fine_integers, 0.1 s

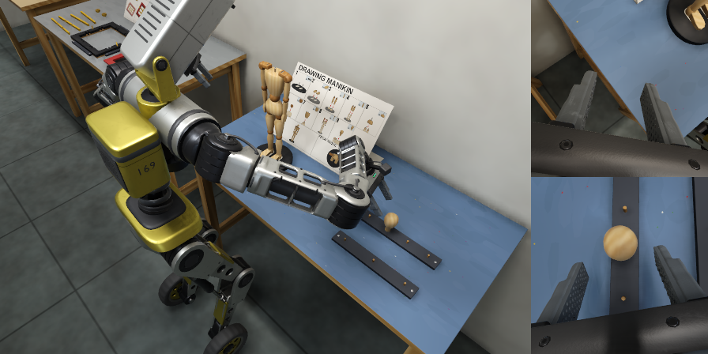R 477 -421 110, 15 -61 -78, -97 -24 0, 67. L 387 352 225, 41 -41 -82, -71 -71 0, 45. Base. Camera -257 -738 979, 45 53 -72, 75 -66 -1
47719,-42136,10953,20702,-16183,7318,6698,38745,35243,22510,25793,-10695,8242,4530,0,0,0

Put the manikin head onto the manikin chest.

47777,-42545,10353,20721,-16162,7321,6698,38750,35243,22513,25793,-10695,8243,4530,-6,0,0
